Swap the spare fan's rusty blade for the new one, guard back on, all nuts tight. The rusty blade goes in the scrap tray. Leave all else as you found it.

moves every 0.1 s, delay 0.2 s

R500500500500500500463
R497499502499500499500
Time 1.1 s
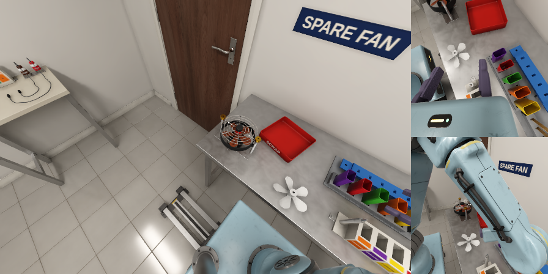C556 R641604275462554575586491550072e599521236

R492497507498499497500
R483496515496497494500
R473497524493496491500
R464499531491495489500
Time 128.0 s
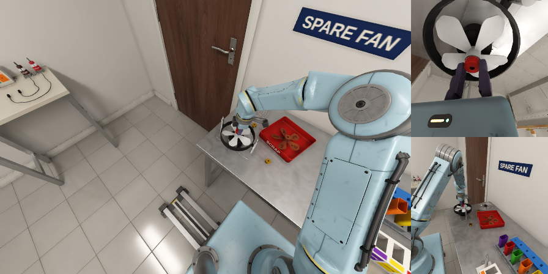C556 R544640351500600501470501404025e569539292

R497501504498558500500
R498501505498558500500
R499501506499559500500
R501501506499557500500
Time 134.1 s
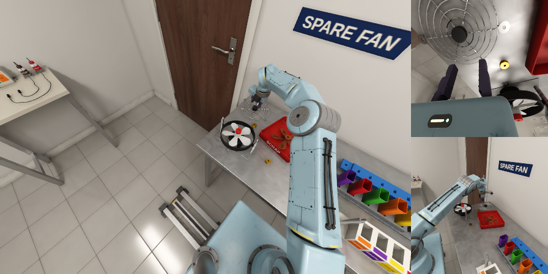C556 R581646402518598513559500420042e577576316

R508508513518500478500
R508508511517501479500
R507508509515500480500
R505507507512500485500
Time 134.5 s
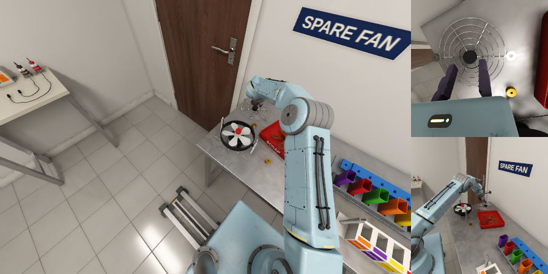C556 R586650409550578539562500421042e568573316

R502505504509500490500
R501503502506500494500
hold
hold
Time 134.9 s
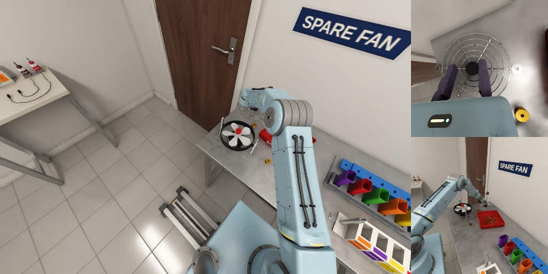C556 R586652411559566547562500422042e559575317

R501500499
hold
hold
hold
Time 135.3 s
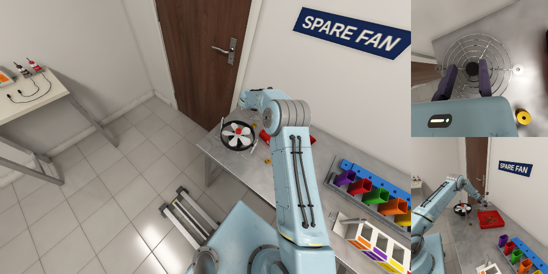C556 R587652410559565547562500422042e559575317

R499505500500501500500
R499511501
R499516501
R499517501
R498514502
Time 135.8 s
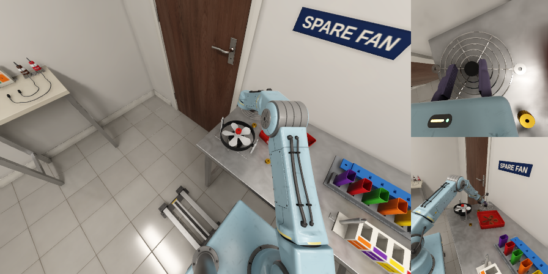C556 R586657411560566546561500421042e558578319

R498510503
hold
hold
R500500500500500500460
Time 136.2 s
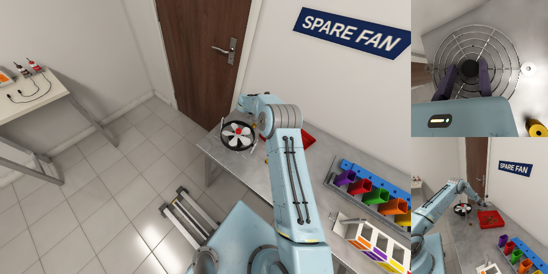C556 R586660411560565546561500421042e558581320

R500500500500500500460
R500500500500500500460
R500500500500500500465
hold
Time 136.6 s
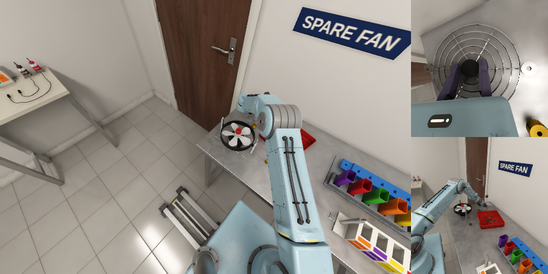C556 R586660411560565546561500421031e558581320

hold
hold
hold
R500496500
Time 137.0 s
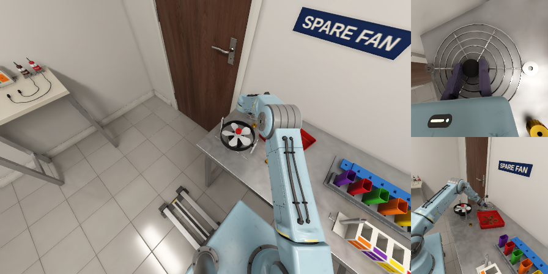C556 R586660411560565546561500421030e558581320

R499491498
R496482494500499500500
R492475488500497500500
R486468479500496500500e498460482
R481467470500495500500
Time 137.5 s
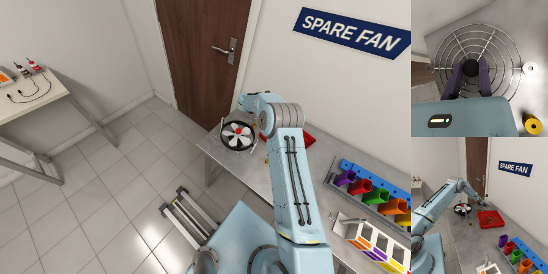C556 R584653409559565548563500422030e557574317

R477467464500494500500
R475469460499494500500
R475472459499494500500
R474474458500493500500
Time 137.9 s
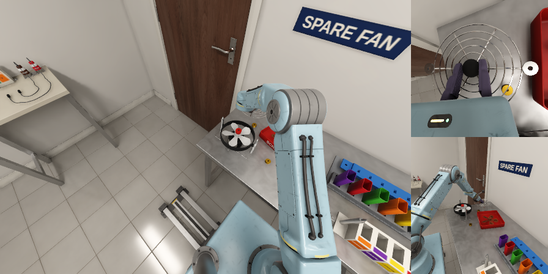C556 R576641396555565552569500428030e553553305

R472475456500493500500
R472476456500494500500
R472478457500494500500
R472481456500494500500
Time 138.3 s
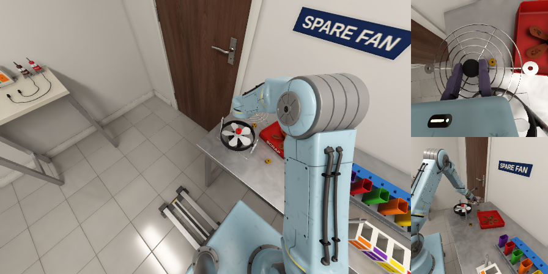C556 R563628375548565558577500436030e549537289

R474488459499494500500
R477497465499495500500
R484506475500497500500
R489511484500498500500
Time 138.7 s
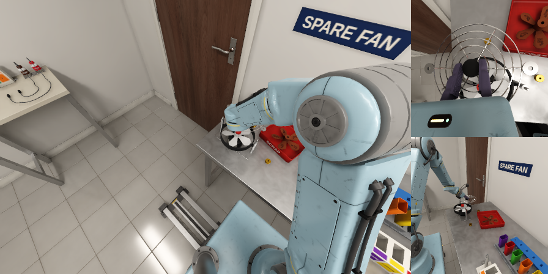C556 R551623358543566562582500443030e546527276

R495511493
R499509498
hold
R500501500
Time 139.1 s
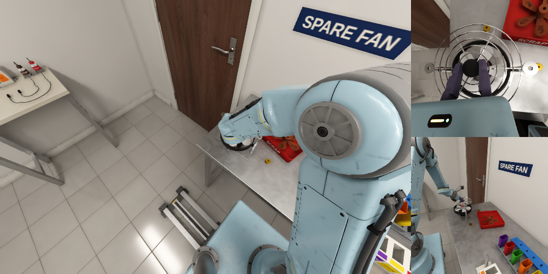C556 R548627353541566563584500445030e545528276

hold
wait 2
R500501500
R499503501
R499505501500499500500
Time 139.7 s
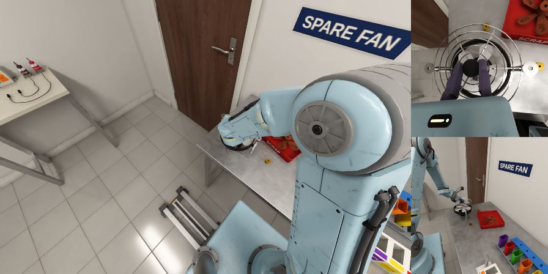C556 R548628353541566563583500445030e544528276

R499506500
R500505500
R500504500
hold
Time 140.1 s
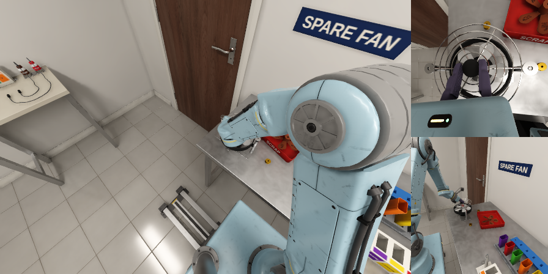C556 R548630354541566563584500446030e544529278

hold
hold
R500503500
R500507500
R500508500
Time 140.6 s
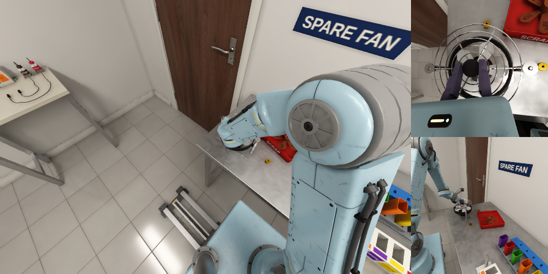C556 R548631354541566563584500446030e544530279

R500506500
hold
hold
R500503500500500500512
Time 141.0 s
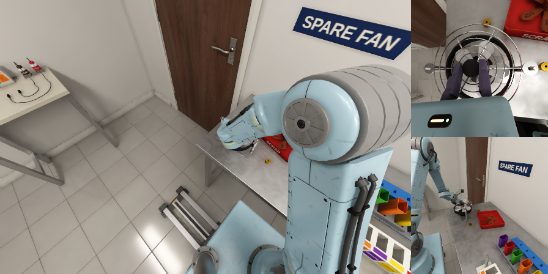C556 R548633354541566564584500446030e543531280

hold
hold
hold
hold
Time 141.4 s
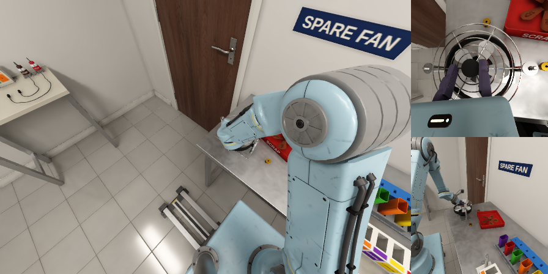C556 R548634354541565564584501445041e543531281

hold
R501498499
R502494499
R502487499
R502482501499500501493
R511483509494501504500
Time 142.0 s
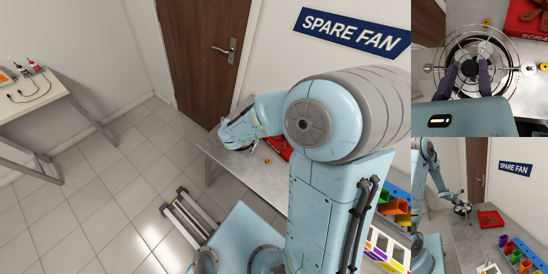C556 R549632353541566564584500446042e544529278

R520486517490503509500e528495498
R526491523488503512500e537500506
R527500524487503512500e538507515
R527507524487503512500
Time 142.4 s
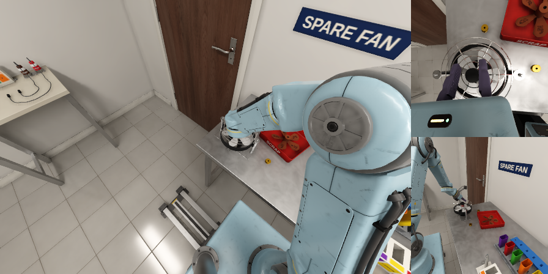C556 R555625358536575555582502443035e555527277

R529516526485504513500
R531525526483505514500
R527536524482505515500
R522541518482504514500
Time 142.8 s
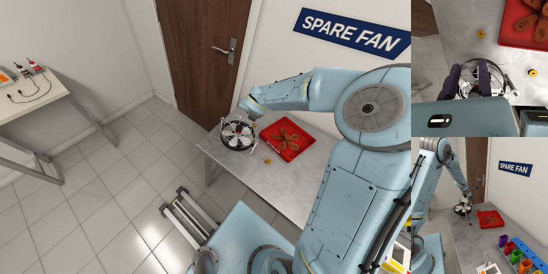C556 R569632371522592532577504436035e573538289

R516542513483504513500
R510540509485504511500
R504530504489503507500
R502519502494502504500
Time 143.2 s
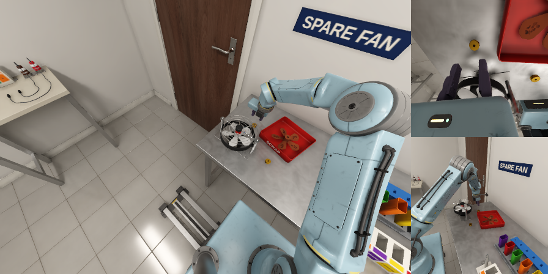C556 R576647376506599509572502431035e587558304

R500510500497501502500
hold
hold
hold
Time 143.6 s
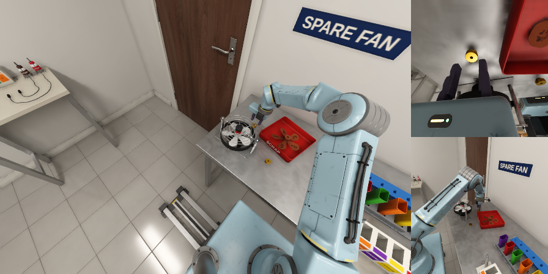C556 R577655377500600500570500429035e588564307

hold
R500504500
R500510500
R500515501
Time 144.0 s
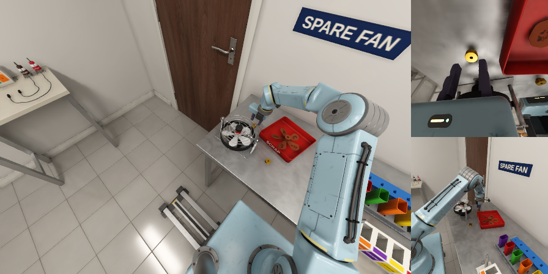C556 R577656377500600500570500429035e588564307

R499517501
R498514501
R498509502
hold
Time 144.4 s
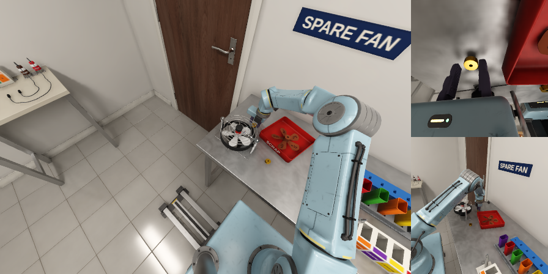C556 R576662377500600500570500429035e588568309

hold
R501500500500500500465
hold
R500500500
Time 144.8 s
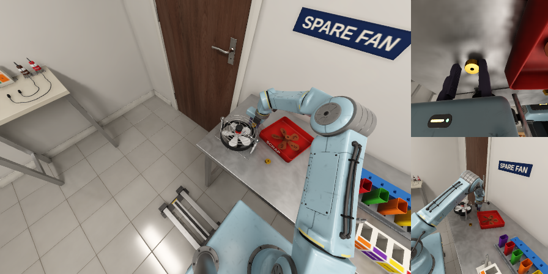C556 R576663378500600500570500429033e588568310

hold
hold
hold
hold
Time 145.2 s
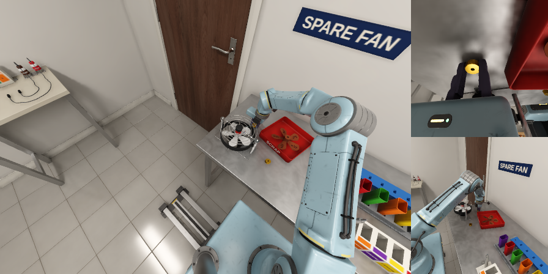C556 R576663378500600500570500429023e588568310

hold
R500496500
R500490500
R498478499500498500500
R496467499500495501500
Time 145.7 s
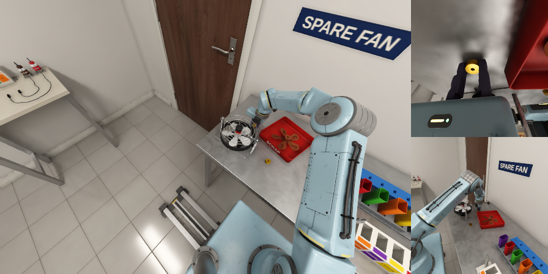C556 R576661378500600500570500429023e588567309

R490457499500492501500
R484451498500489500500
R475450496500488500500
R469453494500487500500
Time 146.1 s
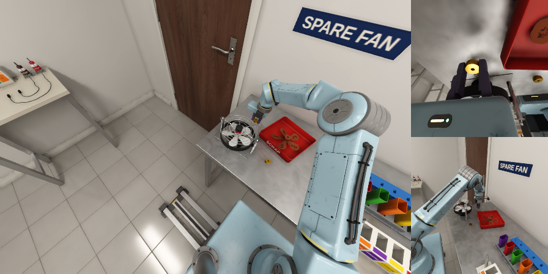C556 R572643377500600500578500437023e586558304

R462460494499487500500
R455466493499487500500
R451474492500488500500
R449481491500488500500
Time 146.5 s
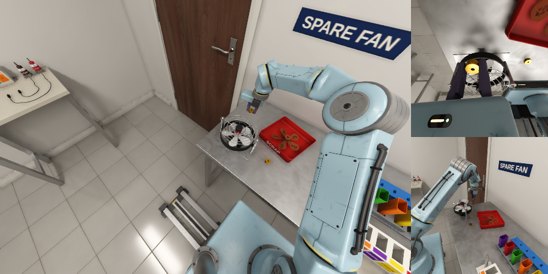C556 R559627375500600500587500451023e578550300

R451495491500488500500
R457508492500489500500
R467517494500491500500
R478520497500493500500
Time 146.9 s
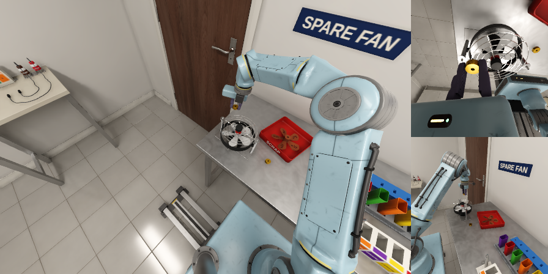C556 R538621371500600500595500468023e568548300

R491517499
R497512499
hold
hold
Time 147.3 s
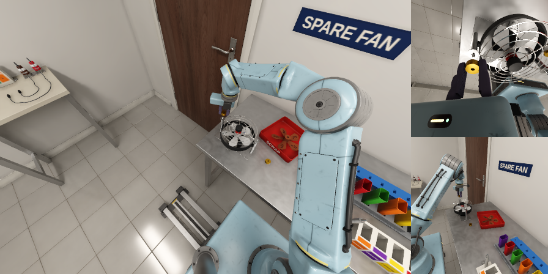C556 R530629370500600500597500476023e566550303

hold
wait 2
R500501501
R500503501
R500506500
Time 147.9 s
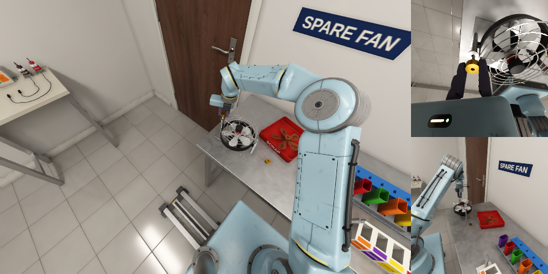C556 R530630370500600500597500476023e566551303

R500507500
R500506500
R500504500
hold
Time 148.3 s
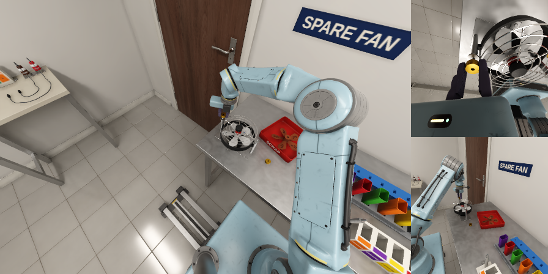C556 R530632370500600500597500476023e566552304

hold
hold
R500503500
R500505500500503500500
R499504498500521500500
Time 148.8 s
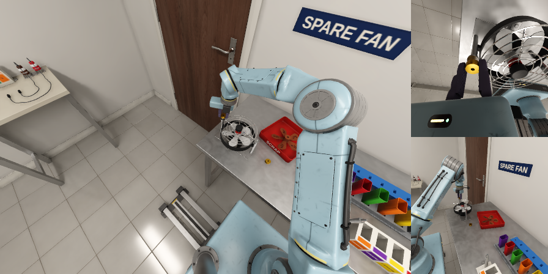C556 R530634370500600500597500475023e566552304

R498502497500541500500
R497502497500550500500
R496502497500552500500
R496502498499551500500
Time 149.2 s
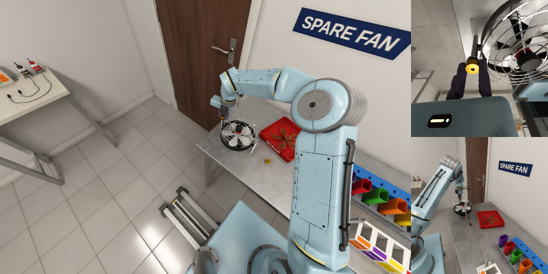C556 R529634369500600500573500432023e563550303

R495502499499553500500
R495502500499554500500
R494502501499554500500
R494502502499555500500
